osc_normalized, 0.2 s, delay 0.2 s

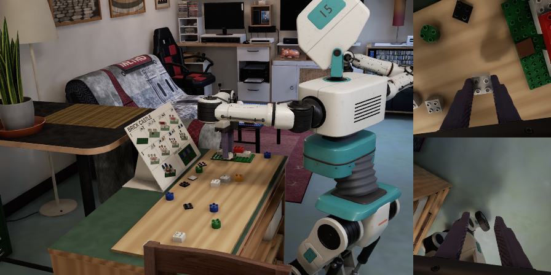R 280 -370 195, 0 0 -100, -63 -78 0, 44. L 470 196 84, 0 0 -100, 29 -96 0, 30. Base. Camera -897 1406 803, 74 -59 -33, -64 -77 -4

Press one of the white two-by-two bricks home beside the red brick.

[0.000, 0.000, 0.000, 0.000, 0.000, 0.000, 0.32, 0.069, -0.287, 0.011, -0.002, -0.001, 0.125, 1.00, 0.000, 0.000, 0.000]
